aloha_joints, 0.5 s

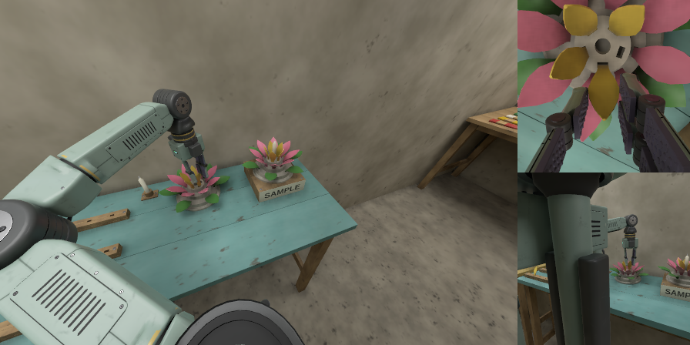R joints -59 103 78 95 74 99 -80, 730 78 946, -1 -4 -100, 65 -76 2, 28. Torso joints 611. Base. Camera 238 -20 1349, 74 -18 -65, -24 -97 0
[-1.027, 1.800, 1.363, 1.658, 1.288, 1.735, -1.393, 0.23, 0.611, 0.000, 0.000, 0.000]

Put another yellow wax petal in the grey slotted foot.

[-1.029, 1.791, 1.374, 1.667, 1.298, 1.724, -1.394, 0.22, 0.611, 0.000, 0.000, 0.000]
